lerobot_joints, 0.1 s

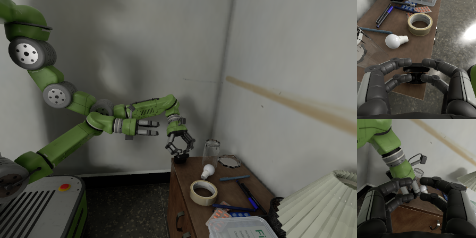R joints -52 -15 40 84 -54 -70 148, 553 72 157, 99 -6 -8, -2 -90 44, 12, tips 18 -14 131, 18 14 131, -18 14 131, -18 -14 131. L joints 1 26 28 51 81 -112 55, 656 33 58, 16 -69 -70, -97 -23 0, 17, tips 18 17 130, 18 -16 131, -18 -17 131, -18 17 131. Torso joints 231. Camera 459 -609 445, 23 92 -32, 97 -22 8
{"right_j1.pos": -52.0, "right_j2.pos": -15.1, "right_j3.pos": 39.6, "right_j4.pos": 83.7, "right_j5.pos": -53.7, "right_j6.pos": -69.5, "right_j7.pos": 148.5, "right_grip.pos": 10, "right_thumb_x.pos": 18.4, "right_thumb_y.pos": -14.2, "right_thumb_z.pos": 130.9, "right_index_x.pos": 18.4, "right_index_y.pos": 13.8, "right_index_z.pos": 130.9, "right_middle_x.pos": -18.4, "right_middle_y.pos": 13.6, "right_middle_z.pos": 130.7, "right_ring_x.pos": -18.4, "right_ring_y.pos": -13.7, "right_ring_z.pos": 130.9, "left_j1.pos": 1.0, "left_j2.pos": 25.9, "left_j3.pos": 27.6, "left_j4.pos": 50.9, "left_j5.pos": 80.5, "left_j6.pos": -111.9, "left_j7.pos": 55.0, "left_grip.pos": 14, "left_thumb_x.pos": 18.4, "left_thumb_y.pos": 16.7, "left_thumb_z.pos": 130.4, "left_index_x.pos": 18.4, "left_index_y.pos": -16.3, "left_index_z.pos": 130.6, "left_middle_x.pos": -18.4, "left_middle_y.pos": -17.0, "left_middle_z.pos": 130.5, "left_ring_x.pos": -18.4, "left_ring_y.pos": 16.9, "left_ring_z.pos": 130.8, "t1.pos": 231.1}

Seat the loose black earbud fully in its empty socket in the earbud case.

{"right_j1.pos": -52.0, "right_j2.pos": -15.0, "right_j3.pos": 39.6, "right_j4.pos": 83.7, "right_j5.pos": -53.7, "right_j6.pos": -69.5, "right_j7.pos": 148.5, "right_grip.pos": 9, "right_thumb_x.pos": 18.4, "right_thumb_y.pos": -13.5, "right_thumb_z.pos": 130.4, "right_index_x.pos": 18.4, "right_index_y.pos": 13.3, "right_index_z.pos": 130.6, "right_middle_x.pos": -18.4, "right_middle_y.pos": 13.3, "right_middle_z.pos": 130.4, "right_ring_x.pos": -18.4, "right_ring_y.pos": -13.3, "right_ring_z.pos": 130.8, "left_j1.pos": 1.0, "left_j2.pos": 25.9, "left_j3.pos": 27.3, "left_j4.pos": 50.8, "left_j5.pos": 80.2, "left_j6.pos": -111.5, "left_j7.pos": 54.5, "left_grip.pos": 14, "left_thumb_x.pos": 18.4, "left_thumb_y.pos": 16.7, "left_thumb_z.pos": 130.4, "left_index_x.pos": 18.4, "left_index_y.pos": -16.6, "left_index_z.pos": 130.8, "left_middle_x.pos": -18.4, "left_middle_y.pos": -16.5, "left_middle_z.pos": 130.7, "left_ring_x.pos": -18.4, "left_ring_y.pos": 17.1, "left_ring_z.pos": 130.9, "t1.pos": 231.1}
